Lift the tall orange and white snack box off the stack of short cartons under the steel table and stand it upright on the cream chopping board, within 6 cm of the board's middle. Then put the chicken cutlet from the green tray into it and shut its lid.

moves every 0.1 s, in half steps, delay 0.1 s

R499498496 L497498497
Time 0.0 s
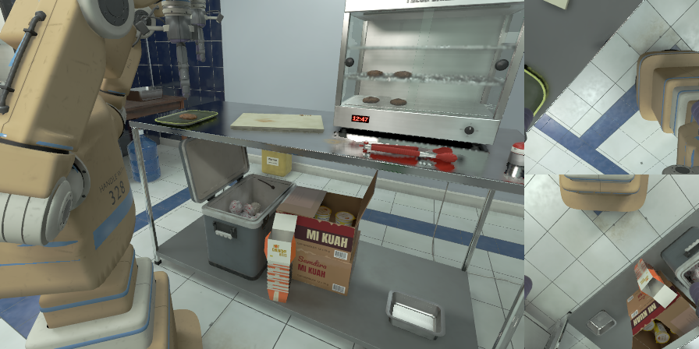C523 R454521432500600500472500596126t500426646i500574647e438485370 L445506530500600500528500404126t500575646i500426647e408480484

L498498501503498501500
L497500516509492503500
L496504541519484507500
L496508573533474511500e526512509
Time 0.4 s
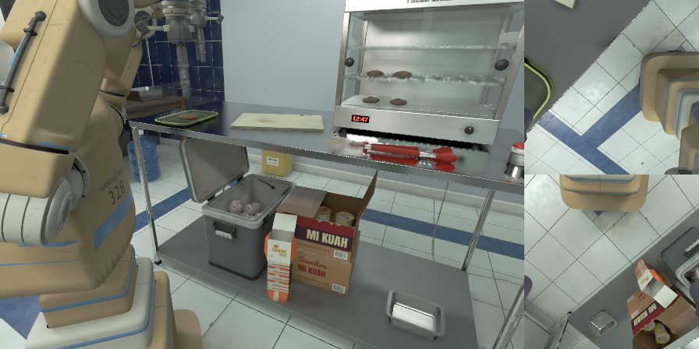C523 R454521431500600500472500596126t500426646i500574647e438485370 L445507534497600506533506406126t500575646i500426647e410481485

L494506600548464512500e532516507
L492496620562458512500e541522504
L493482630573460511500e549528503
L501464632582464508500e555532502
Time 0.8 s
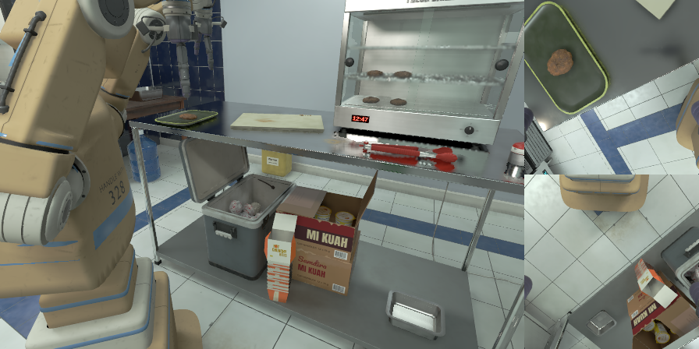C523 R454521432500600500472500596126t500426646i500574647e438485370 L443507559482589541554544429126t500575646i500426647e417485486

L516448625589472502500e558538497
L538438608591484495500e561542493
L562438585584498488500e560548492
L588448554572514484500e559550488
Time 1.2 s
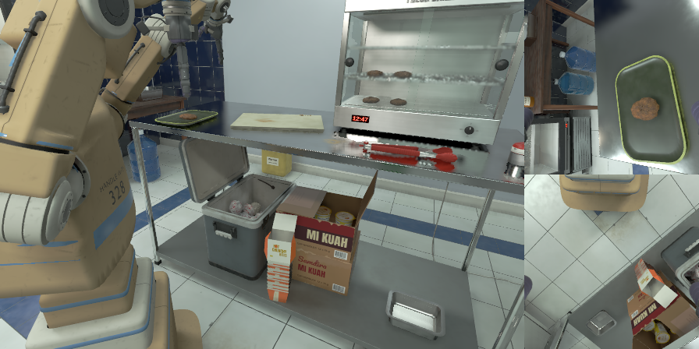C523 R454521432500600500472500596126t500426646i500574647e438485370 L450495584474552582563573474126t500575646i500426647e429493486

L605466528559524480500e557554486
L618490503543532476500e554554485
L618516482526534477500e550556486
L611538465510534478500e544556488
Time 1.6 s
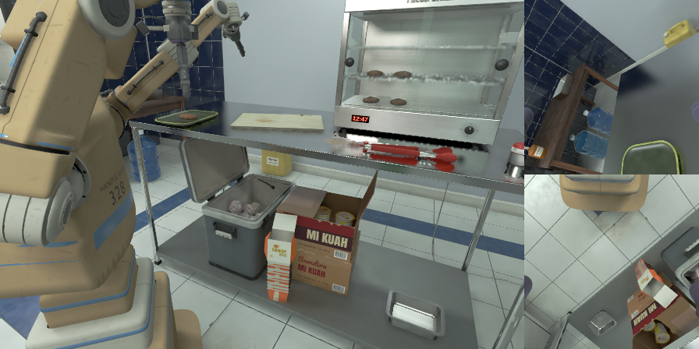C523 R454521432500600500472500596126t500426646i500574647e438485370 L473492588496525597570570484126t500575646i500426647e440504484

L594554454498528480500e536550489
L575560451490522480500e529544491
L559558454486516483500e521536493
L539548463486510488500e513526496
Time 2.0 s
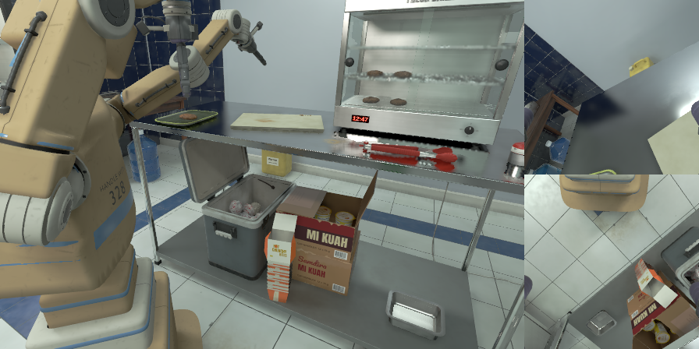C523 R454521431500600500472500596126t500426646i500574647e438485370 L491504579515529595575559470126t500575646i500426647e446514481

L525536471489506493500e509518501
L509518482
hold
hold
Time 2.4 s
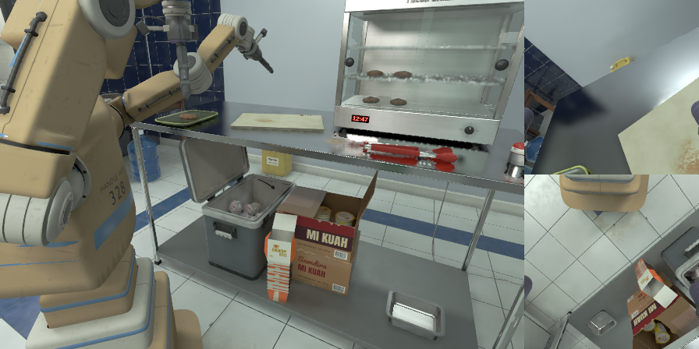C523 R454521432500600500472500596126t500426646i500574647e438485370 L495510575519533593576555465126t500575646i500426647e448516480

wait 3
L494494495
L494494494
hold
hold
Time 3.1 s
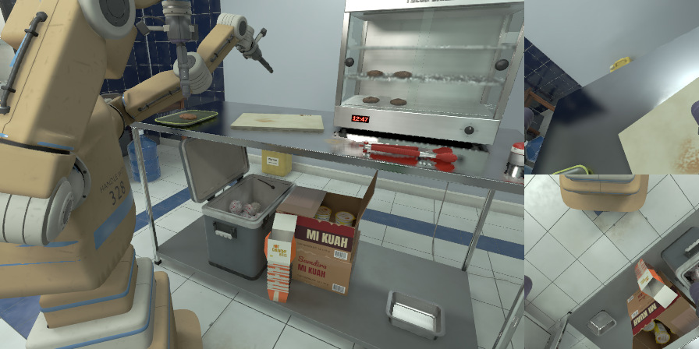C523 R454521432500600500472500596126t500426646i500574647e438485370 L494510575519533593576555465126t500575646i500426647e448516479

L497496497
hold
L495496497499500498500
L494496500
L489492505501496496500
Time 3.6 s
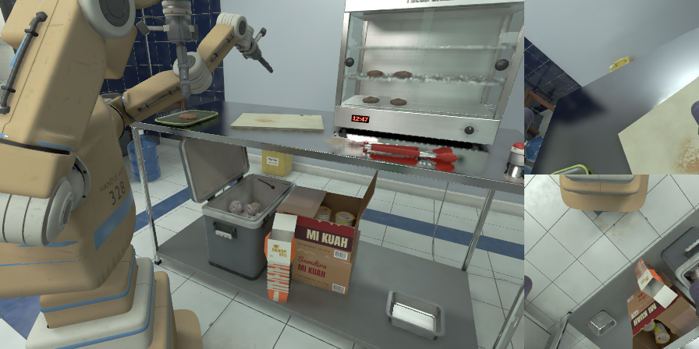C523 R454521432500600500472500596126t500426646i500574647e438485370 L494509575519533592577554465126t500575646i500426647e447516480

L483488512504492492500
L478484515507490489500
L472480519508488487500e505516515
L465474523510486484500e503516524
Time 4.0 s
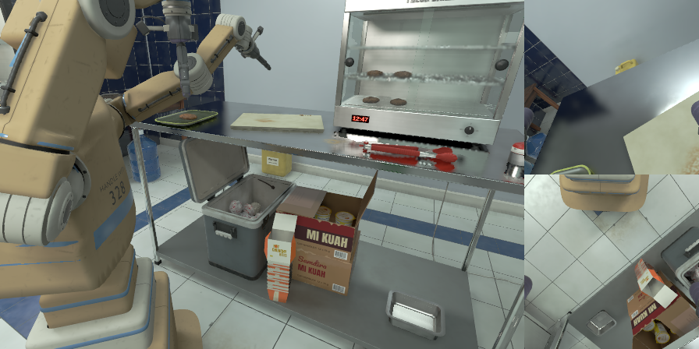C523 R454521432500600500472500596126t500426646i500574647e438485370 L490507579515528595582550472126t500575646i500426647e448518481

L460468527511484482500e501518525
L458464526514484479500e505522522
L457456522520482477500e507526521
L456452520523482474500e507530521
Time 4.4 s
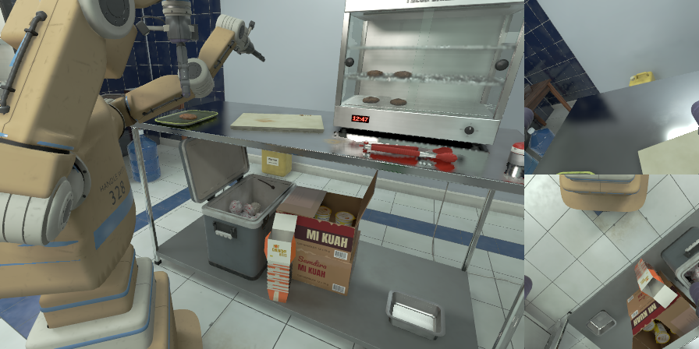C523 R454521432500600500472500596126t500426646i500574647e438485370 L482499585507517598591539487126t500575646i500426647e449522485

L459446515527484473500e506532527
L462440506529486472500e504532532
L469436495533490471500e504540532
L481434485535494472500e501542531
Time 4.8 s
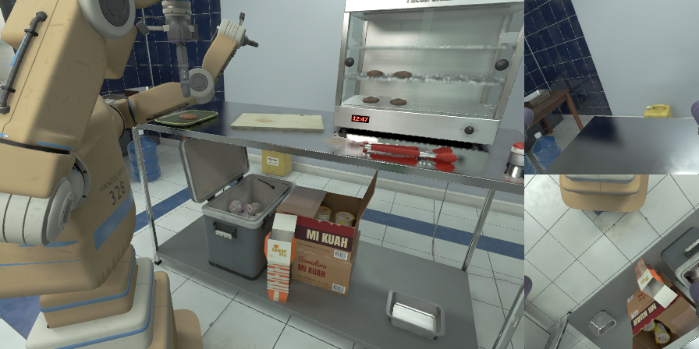C523 R454521432500600500472500596126t500426646i500574647e438485370 L474487587499496600598520502126t500575646i500426647e450529491

L495436472538498475500e501548525
L512436458541504477500e500548527
L531438444543512484500e495554531
L549442436544520499500e492552540
